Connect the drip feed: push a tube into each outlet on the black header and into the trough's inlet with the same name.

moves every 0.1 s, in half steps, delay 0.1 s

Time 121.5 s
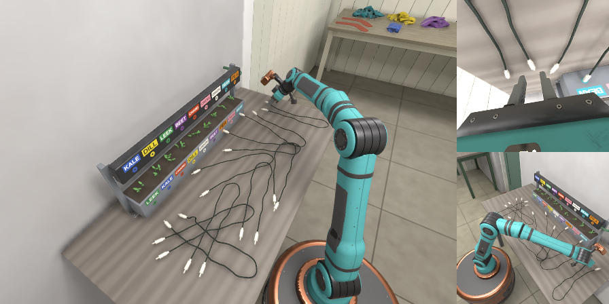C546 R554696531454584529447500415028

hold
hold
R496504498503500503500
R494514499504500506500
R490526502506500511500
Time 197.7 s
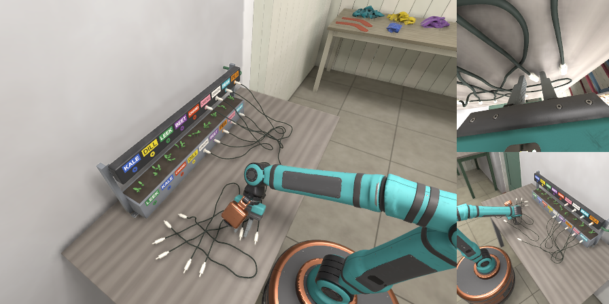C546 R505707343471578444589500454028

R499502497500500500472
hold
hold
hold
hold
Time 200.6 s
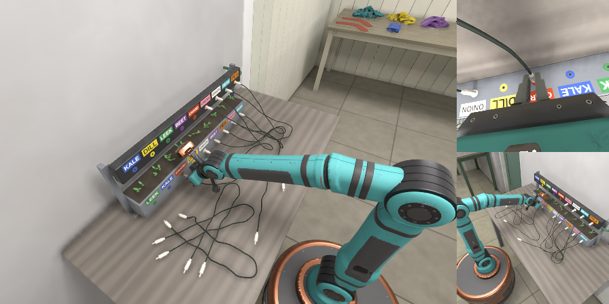C546 R452698403443574536447500415011

hold
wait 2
R496502498
R491504500501500498500
R488504503
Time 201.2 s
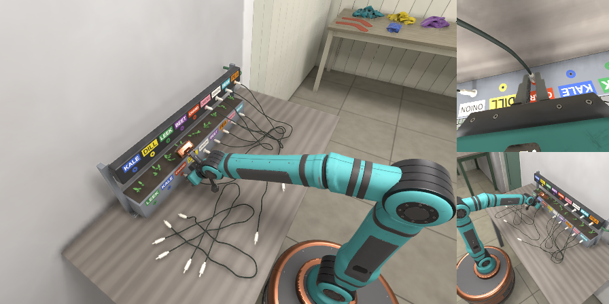C546 R451698403443574536447500415011

R487502505
R486500507500500500500
R483498508
R481500509501500503500
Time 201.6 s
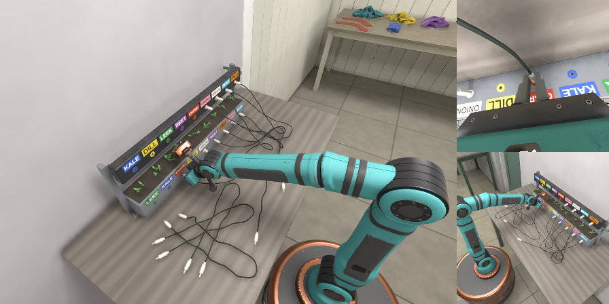C546 R449698404443574536447500415011

R475502511
R472504514504500506500
R469506517506500507500
R469506515
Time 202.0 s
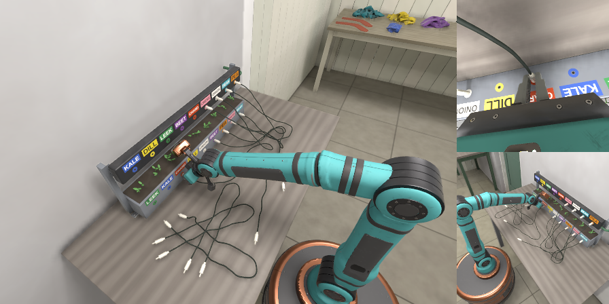C546 R448698405444575536446500416011

hold
hold
R489502504500500504500
R500500496499500502500
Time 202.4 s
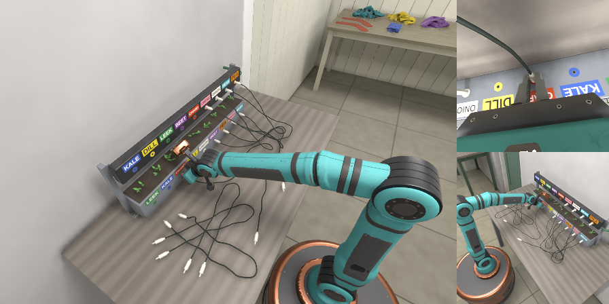C546 R447698406444574537446501416011

R502500495
R502500495500500500500
hold
hold
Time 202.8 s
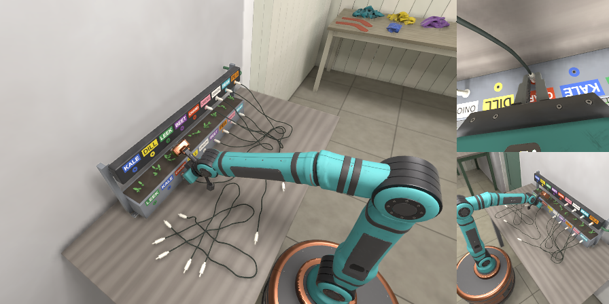C546 R447698406443574536446500416011

hold
R502498496500500500517
hold
R502496496
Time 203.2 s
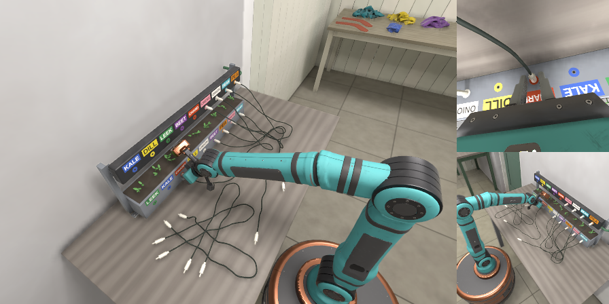C546 R447698406443574536446500416029

R502496496
R506490492500498500500
R515484487
R527474475500496500500
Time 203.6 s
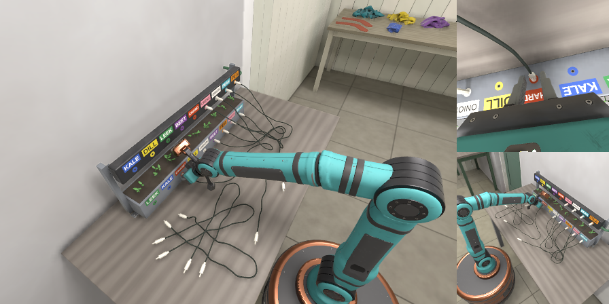C546 R448697405443574536447500415028

R539464462499496497500
R542454440498498495500
R538452419495498491500
R525456395491500485500
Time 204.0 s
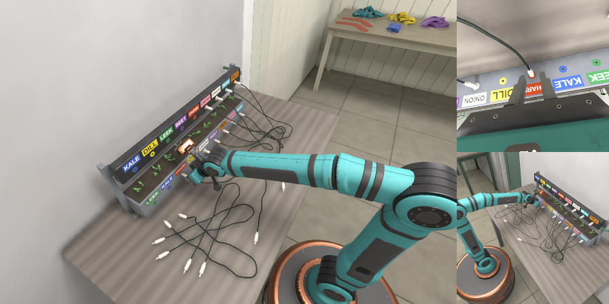C546 R455691398444575534448500414028

R513466381487500479500
R496480371485502476500
R483494370485502474500
R471514382485502476500
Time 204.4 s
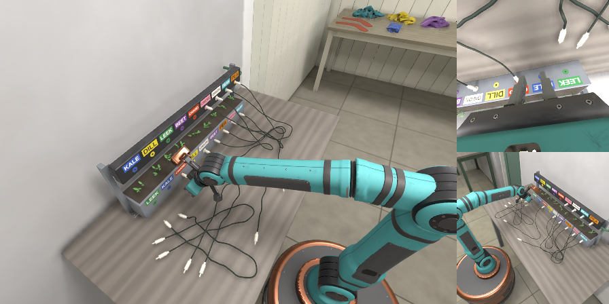C546 R457685377454584529448500415028

R469532403487500479500
R475544434489498484500
R482546461
R491536481495496496500
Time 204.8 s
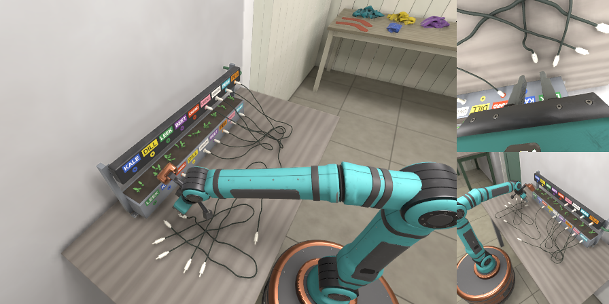C546 R452691361465591522448501415028

R495524491
hold
hold
hold
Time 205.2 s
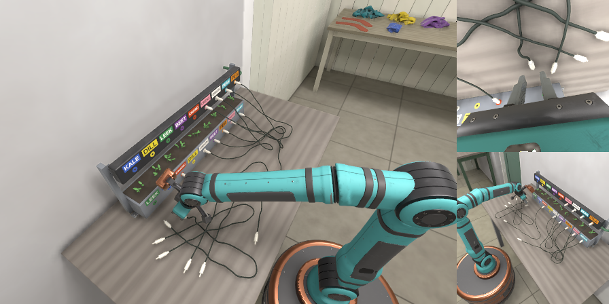C546 R451694360465591521449500414028

R499508497
R499518497
R496534498501500498500
R494542499499500497500
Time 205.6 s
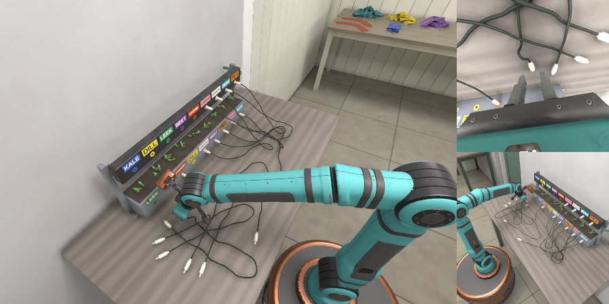C546 R451697360465591521449500414028

R494546499
R496542500499498497500
R496532498
R496520498
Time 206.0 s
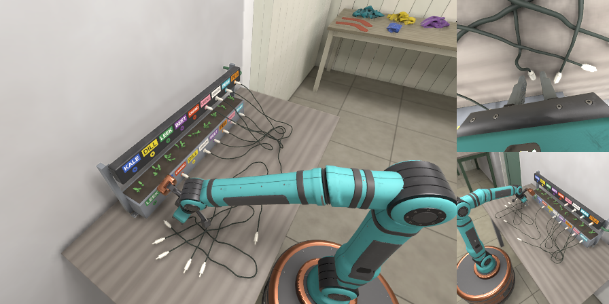C546 R450705360467592520450500413028

hold
hold
R501500498500500500471
hold
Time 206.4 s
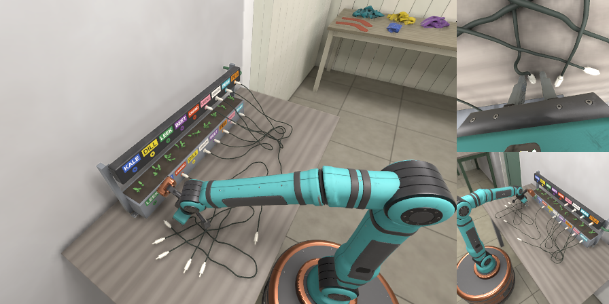C546 R450706360467592520450500413014

hold
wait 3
R499488497500502500500
R501476498
R504458506501504503500
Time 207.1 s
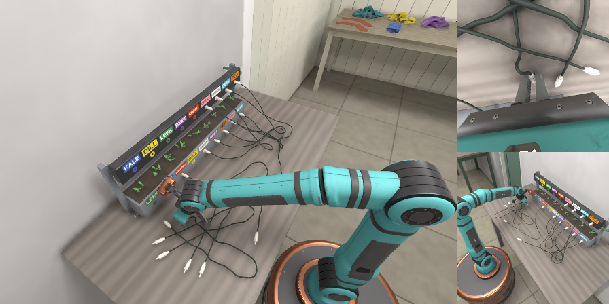C546 R450705360467592520449500414011

R510448522503504503500
R518450548506504507500
R528462574509504510500
R539478598511502516500
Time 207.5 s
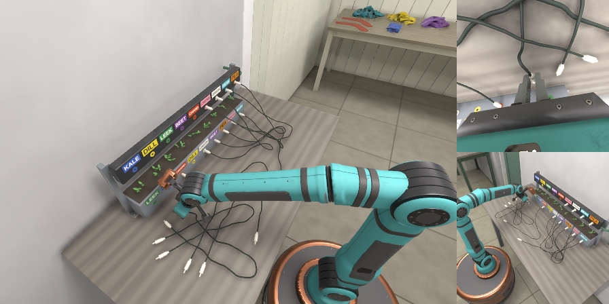C546 R451698364465591521448500415011

R546490614512502518500
R549498622513500519500
R550500625513500519500
R550500625513500519500
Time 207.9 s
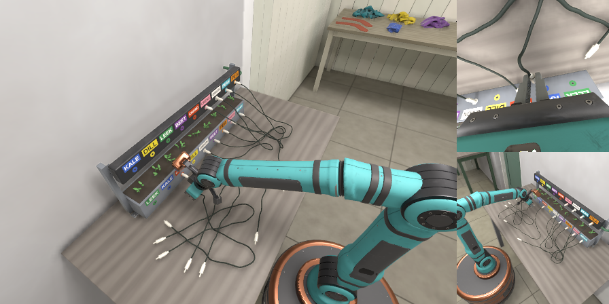C546 R460695387455585528447500415011

R546500623513502519500
R537502615512502516500
R523506602511500514500
R499510581509500510500
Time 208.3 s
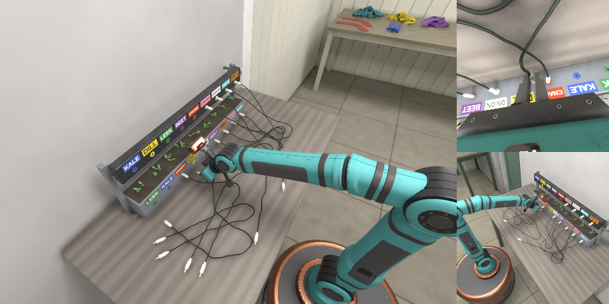C546 R467695409446577534447499415011

R480514559
R470514537
R472510523502500501500
R480504511502500501500
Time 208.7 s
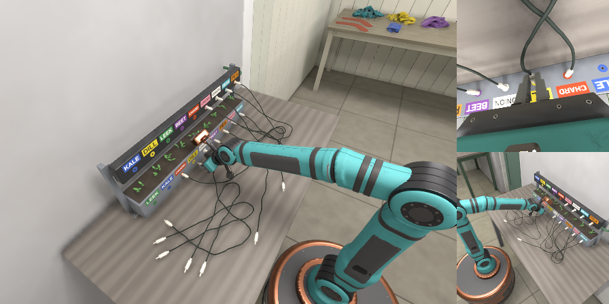C546 R464697419443574536447500415011

R489500504
hold
R498500499
hold
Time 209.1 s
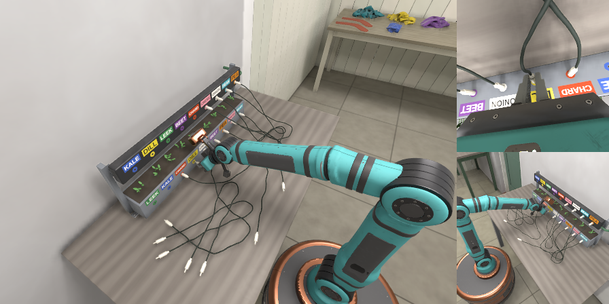C546 R463698421443574536447500415011

hold
hold
R497500497
R496504498499500497500
R496506500498502495500
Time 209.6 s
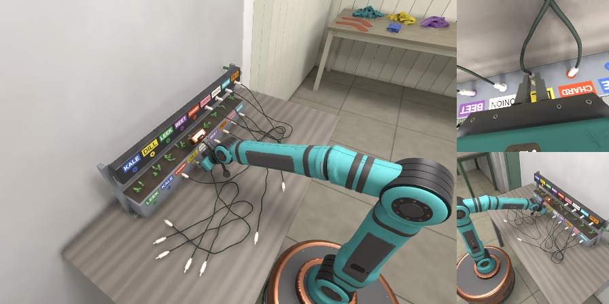C546 R462698421443574536447500415011

R495506502498502495500
R492502503
R489500504
R485500504
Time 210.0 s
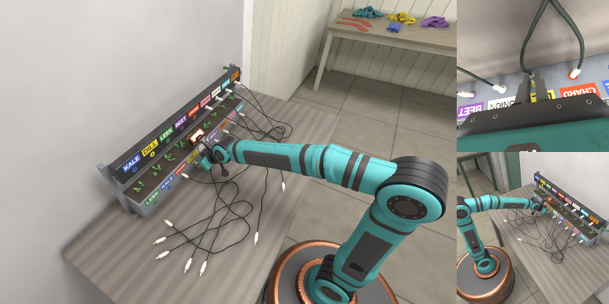C546 R461699422445576536446500416011

R482500507
R481500509
R475502513503500503500
R472504514504500506500
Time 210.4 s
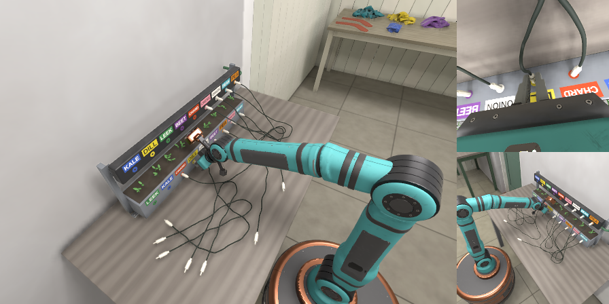C546 R460699423446576535446500416011

R469506517505500509500
R469506517
hold
hold
